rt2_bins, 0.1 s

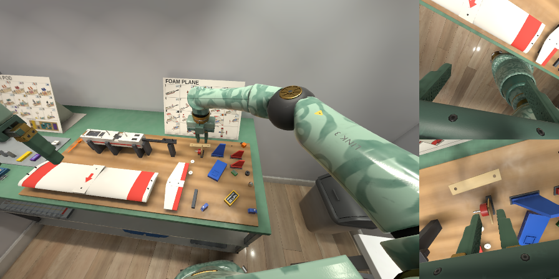R 591 -38 103, 0 1 -100, -26 -97 -1, 24. L 365 342 330, 0 0 -100, 0 -100 0, 110. Base. Head -8 46. Camera 150 -11 565, 69 -10 -72, -14 -99 0

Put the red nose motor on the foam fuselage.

0 127 128 127 128 128 128 199 128 128 128 128 128 128 0 128 128 128 128 128
